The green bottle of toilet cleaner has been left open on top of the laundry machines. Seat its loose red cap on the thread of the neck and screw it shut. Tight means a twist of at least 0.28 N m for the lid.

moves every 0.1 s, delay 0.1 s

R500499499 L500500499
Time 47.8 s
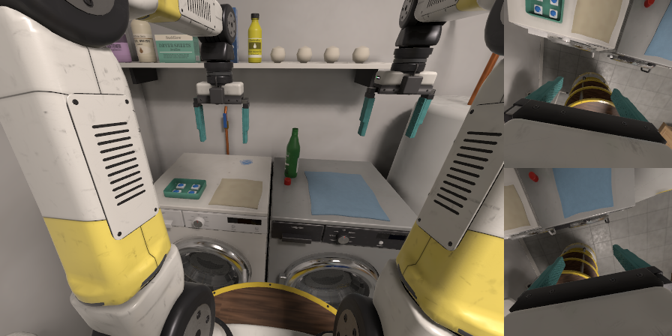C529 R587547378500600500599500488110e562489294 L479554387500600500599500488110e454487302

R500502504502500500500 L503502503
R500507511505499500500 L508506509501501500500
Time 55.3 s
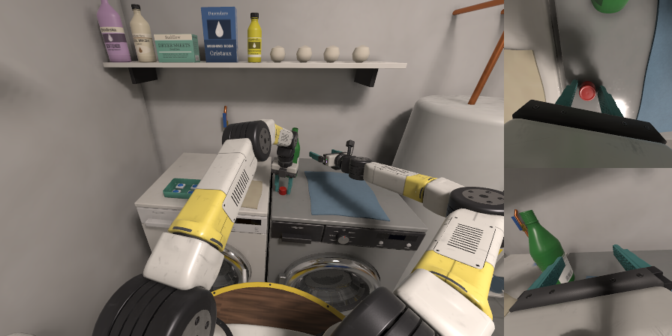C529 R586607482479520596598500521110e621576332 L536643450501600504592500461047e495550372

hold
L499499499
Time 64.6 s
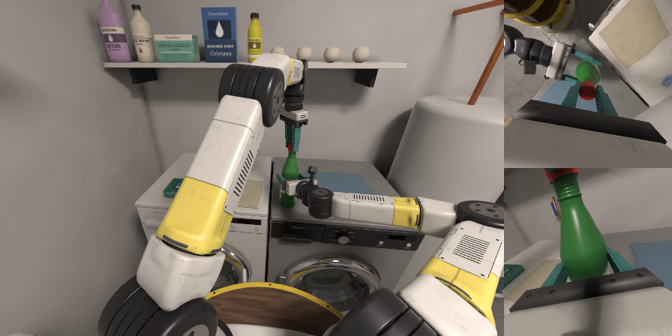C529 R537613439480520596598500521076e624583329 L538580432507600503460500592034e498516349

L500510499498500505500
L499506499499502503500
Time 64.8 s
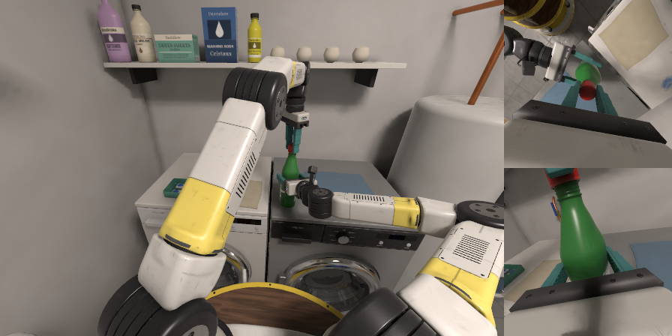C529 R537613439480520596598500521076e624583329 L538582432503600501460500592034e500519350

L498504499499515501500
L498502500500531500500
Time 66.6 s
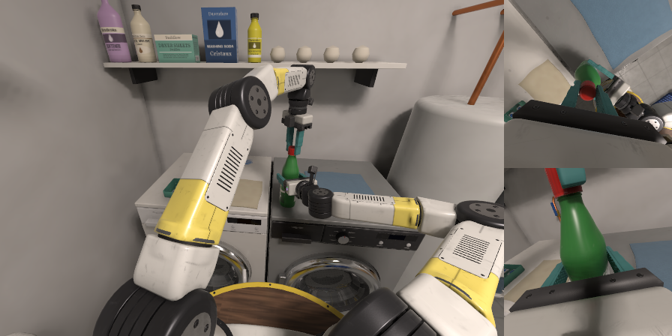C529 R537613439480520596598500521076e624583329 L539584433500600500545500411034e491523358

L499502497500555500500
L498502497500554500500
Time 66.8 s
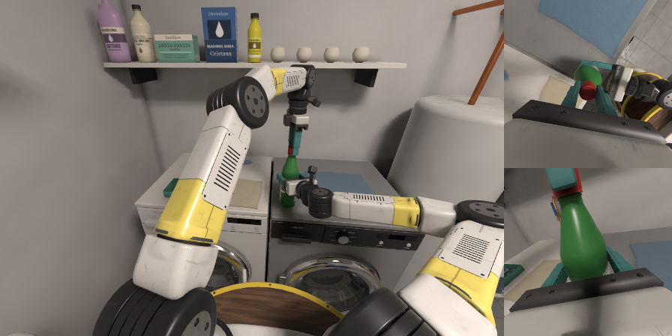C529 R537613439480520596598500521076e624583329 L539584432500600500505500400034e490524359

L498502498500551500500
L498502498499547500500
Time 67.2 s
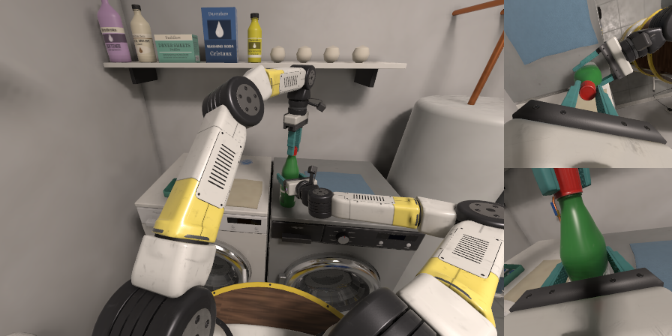C529 R537613439480520596598500521076e624583329 L539584432500600500434500425034e487525361

L498502498500526500500
L498502498500521500500
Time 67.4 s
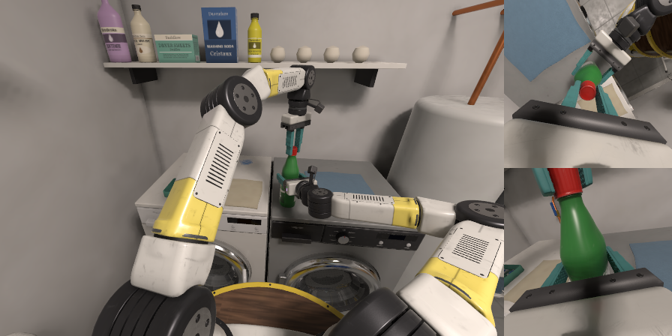C529 R537613439481520596598500520076e624583329 L539584432500600500417500444034e486525361

L498502499500515500500
L498502499500511500500
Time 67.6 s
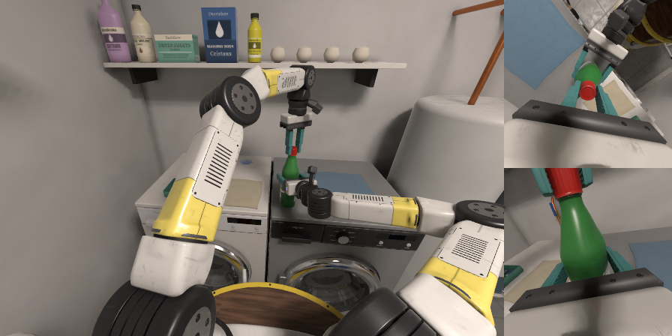C529 R537613439481520596598500519076e624583329 L539584432500600500410500456034e486525361

L498502499500507500500
hold
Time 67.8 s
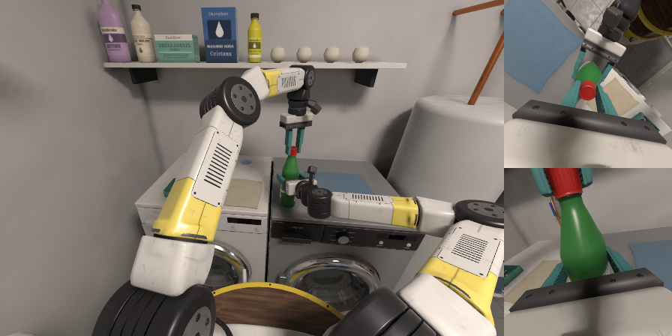C529 R537613439481520596598500519076e624583329 L539584432500600500407500462034e486525361

hold
L499499499500500500500
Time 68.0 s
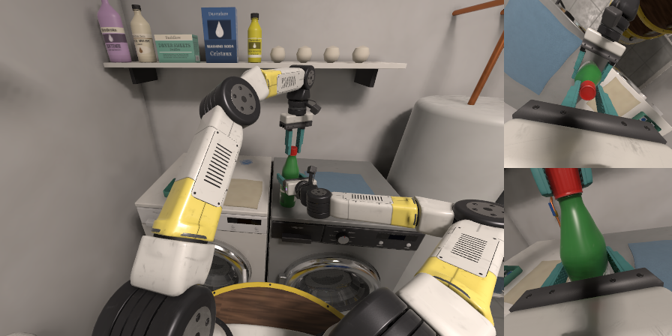C529 R537613439482520596598500518076e624583330 L539584432500600500407500463034e486525361

hold
hold
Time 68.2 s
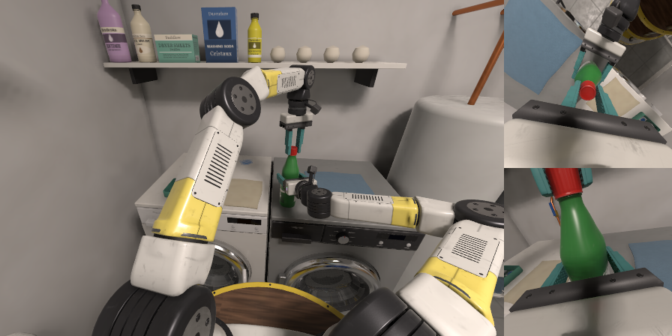C529 R537613439481520596598500519076e624583329 L539584432500600500408500462034e486525361

hold
L498499498500501500526
hold
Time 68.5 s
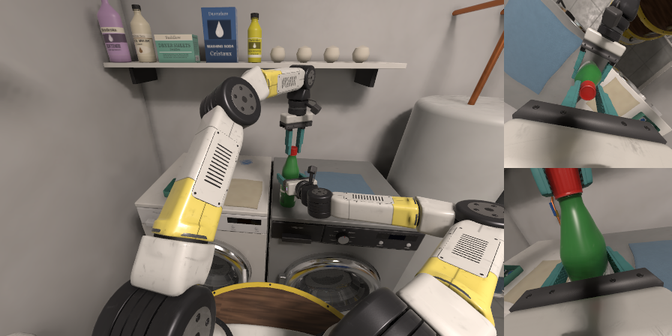C529 R537613439481520596598500519076e624583329 L539584432500600500408500462034e486525361

hold
hold
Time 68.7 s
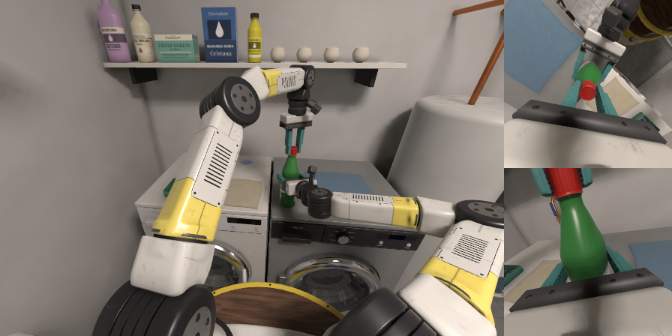C529 R537613439481520596598500519076e624583329 L539584432500600500408500462036e486525361

L499499499
hold
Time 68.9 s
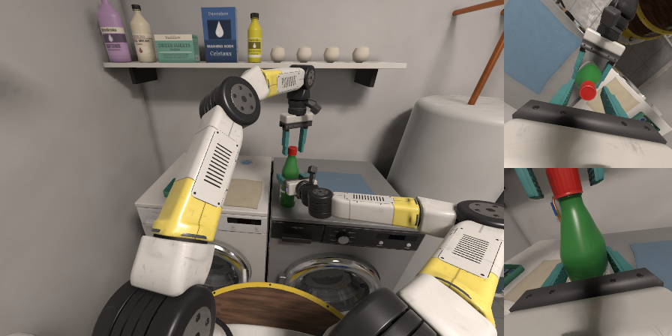C529 R537613439480520596598500521076e624583329 L539584432500600500407500462060e486525361

L499496499500502500500
L498487498500503500500
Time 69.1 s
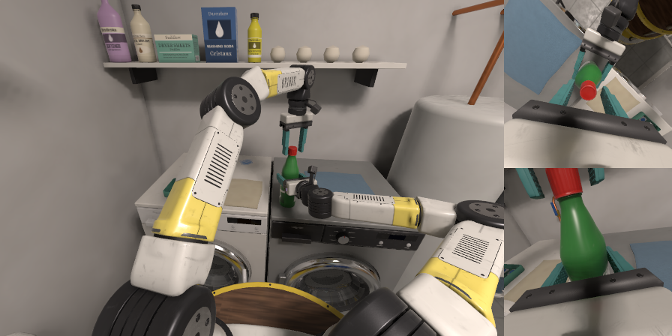C529 R537613439480520596598500521076e624583329 L539584432500600500407500463060e486525361

L495477494500503500500
L487469486500501500500
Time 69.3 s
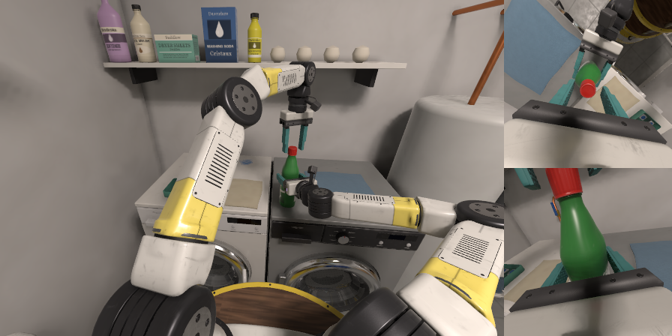C529 R537613439480520596598500521076e624583329 L539580431500600500406500465060e486525361

R499499500 L477469478
R500495503 L469477470
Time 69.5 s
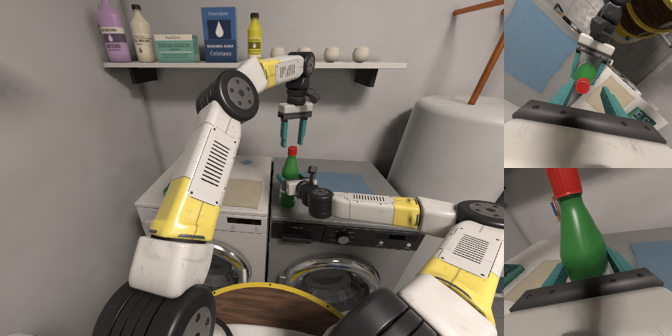C529 R537613439480520596598500521076e624583329 L535573428500600500406500466060e485522359

R501491509 L466486466
R504489520 L467489467
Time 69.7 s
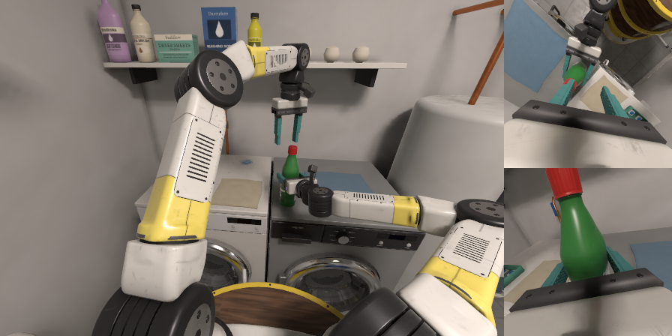C529 R537612440480520596598500521076e624582329 L528569421500600500406500466060e477513353

R506491530e493495510 L472491473
R507494537e490500513 L481493481
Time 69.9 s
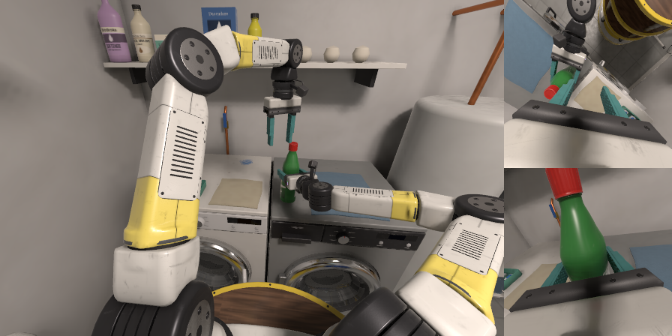C529 R538610446480520596598500521076e623580330 L521567415500600501406500466060e469506346

R509497540 L489496488
R509498540 L495498495
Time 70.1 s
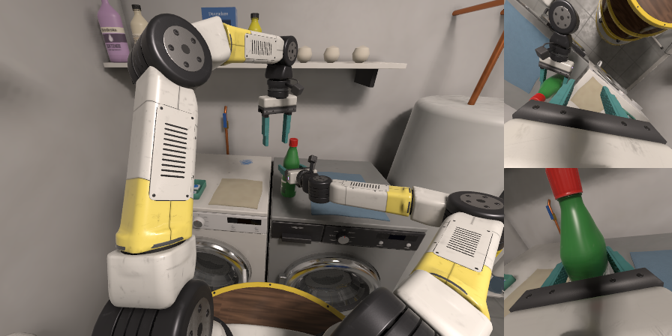C529 R540609455480520596598500521076e621580333 L518566411500600500406500465060e465503341

R508498540
R509498540e484503518
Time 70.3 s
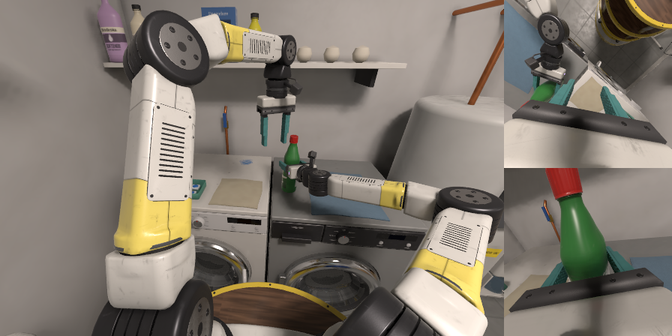C529 R543609464480520596598500521076e619579336 L517566411500600500406500465060e464502340

R509498540
R509498540
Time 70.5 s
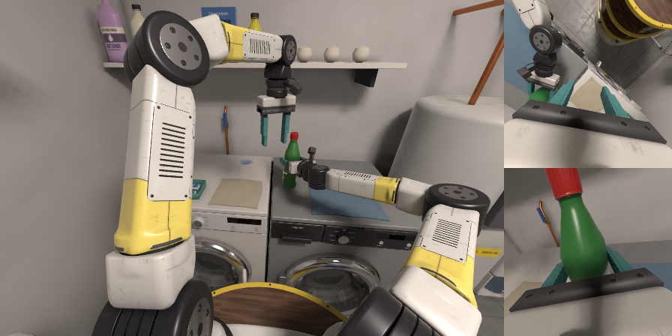C529 R545609473480520596598500521076e615579340 L517566411500600500406500465060e464502340

R508498540
R508498539
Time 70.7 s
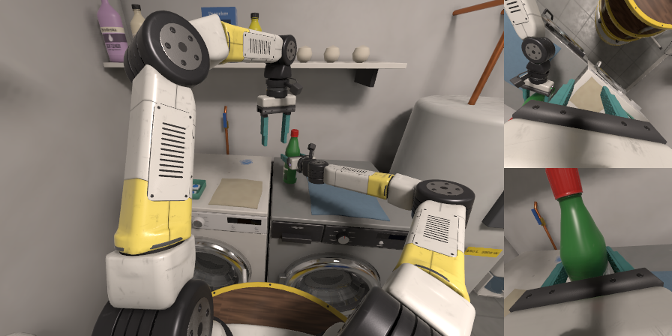C529 R547609482480520596598500521076e611579345 L517566411500600500406500466060e464502340

R508500536
R507504530
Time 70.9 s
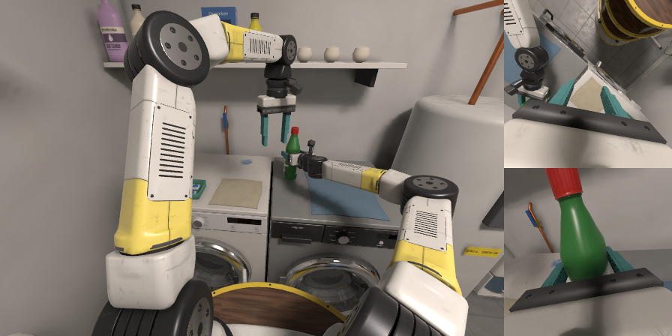C529 R549609491479520596598500521076e606579349 L517566411500600500406500466060e464502340

R504507521
R502507511
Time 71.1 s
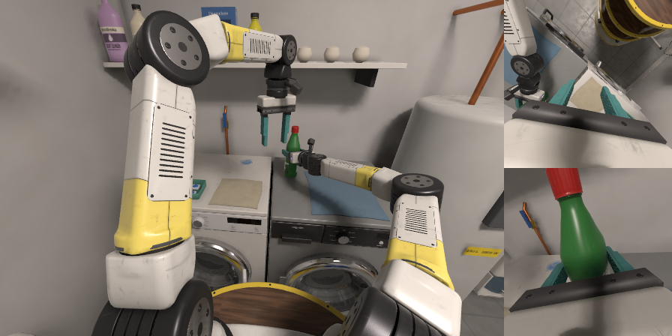C529 R550611498479520596598500521076e602579353 L517566411500600500406500466060e464502340

R501506504501500500532
L499499498
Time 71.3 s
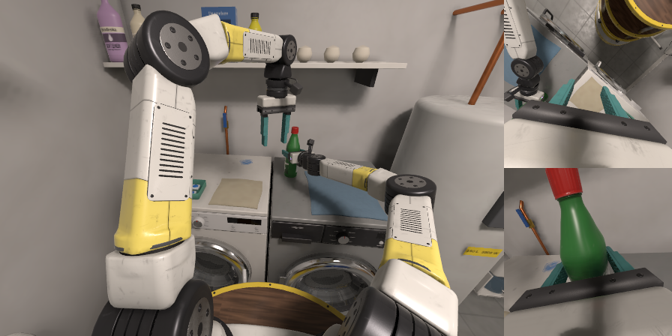C529 R551612500480520596598500521076e600581355 L517566411500600500406500466060e464502340

hold
hold
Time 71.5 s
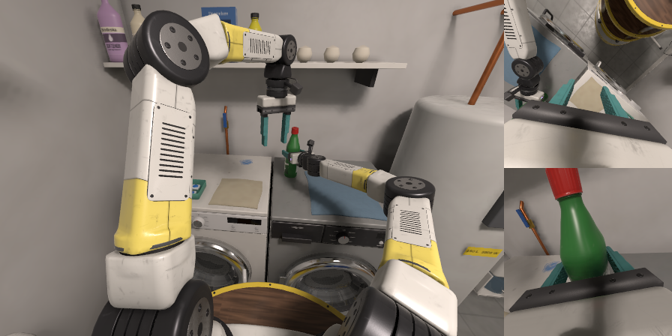C529 R551613500479519596598500521084e600583355 L517565411500600500406500466060e464502340

hold
hold
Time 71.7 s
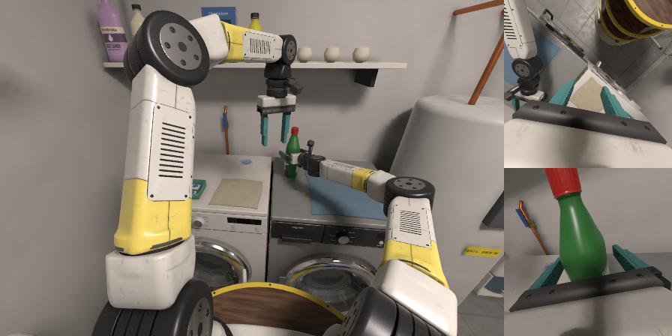C529 R551613500479519596598500521108e600583355 L517566411500600500406500465060e464502340

R499499496e500503500
R501498491e505501496
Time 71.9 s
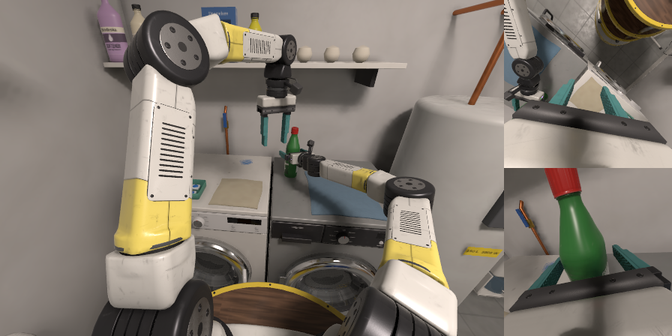C529 R551613500480519596598500521108e600583355 L517566411500600500406500465060e464502340

R503495483e512499491
R505492473e520496484
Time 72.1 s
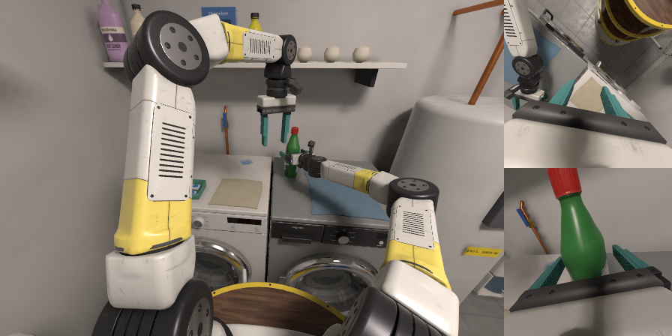C529 R551613497480519596598500521108e601583353 L517566411500600500406500466060e464502340

R507492465e525494478
R508491461e527493475
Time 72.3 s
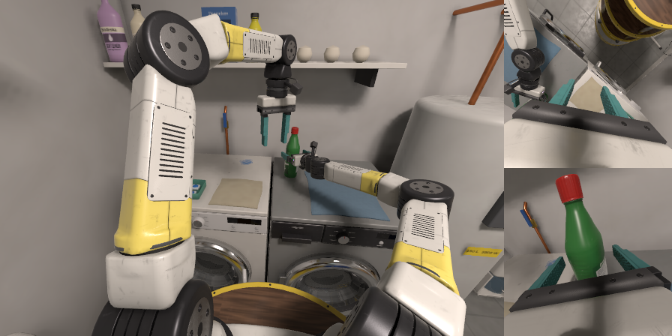C529 R553611491480519596598500521108e606582350 L517565411500600500406500466060e464502340

R508491461e525493474
R508492464e522493476
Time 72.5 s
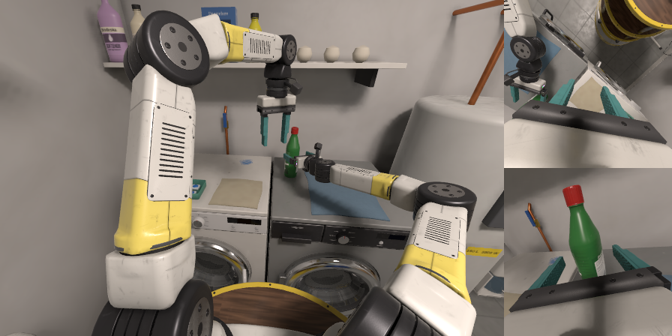C529 R555609482480519596598500521108e612580344 L517565411500600500406500465060e464502340

R506493469e517495480
R503495478e511497486
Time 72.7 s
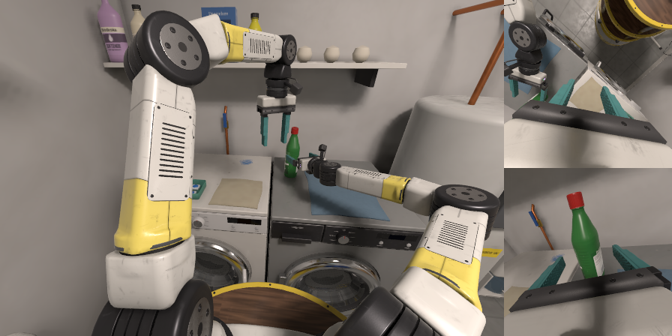C529 R556608474480519596598500521108e617578338 L517565411500600500406500466060e464502340

R501497488e505499493
R500498495e501500498
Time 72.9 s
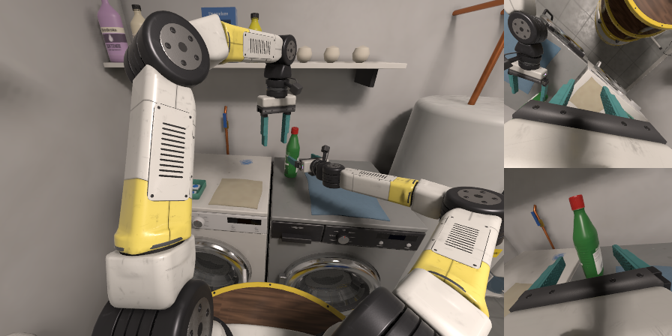C529 R557607470480519596598500521108e620577334 L517565411500600500406500466060e464502340

Re500500501
hold
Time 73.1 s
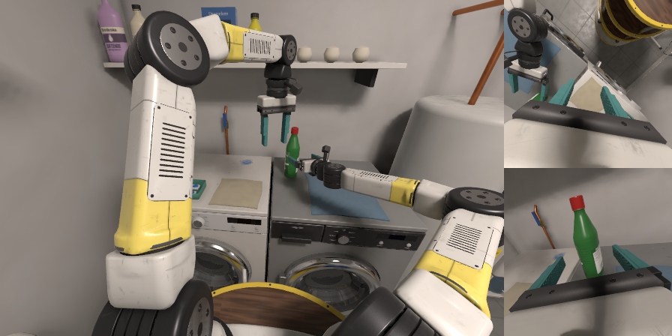C529 R557607470480519596598500521108e621577333 L517566411500600500406500466060e464502340

hold
hold
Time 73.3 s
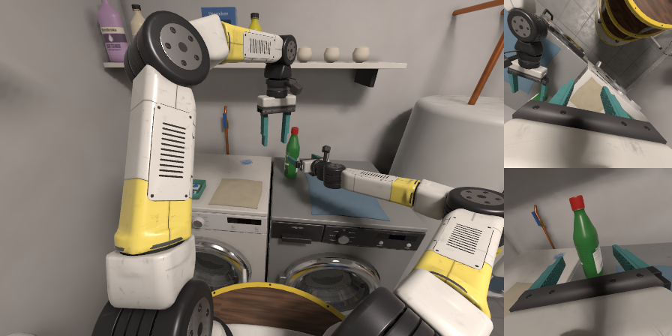C529 R557607470480519596598500521108e621577333 L517566411500600500406500466060e464502340

hold
R499499499
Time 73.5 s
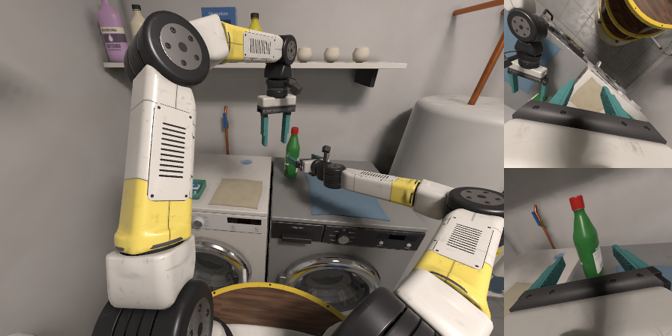C529 R557607470480519596598500521108e621577333 L517566411500600500406500466060e464502340

hold
hold
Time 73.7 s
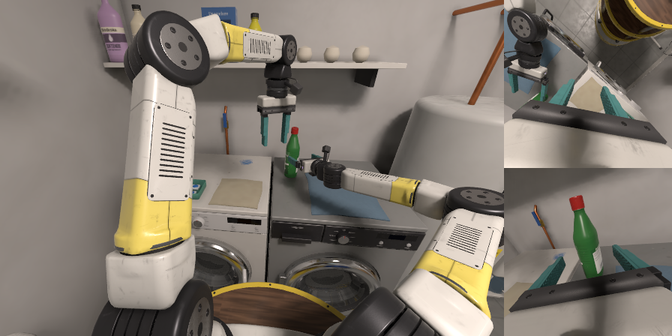C529 R557607470479519596598500521108e621577333 L517565411500600500406500466060e464502340

hold
hold
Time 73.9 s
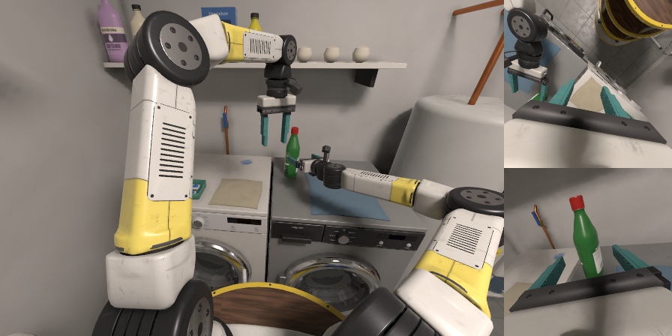C529 R557607470479519596598500521108e621577333 L517565411500600500406500465060e464502340

done
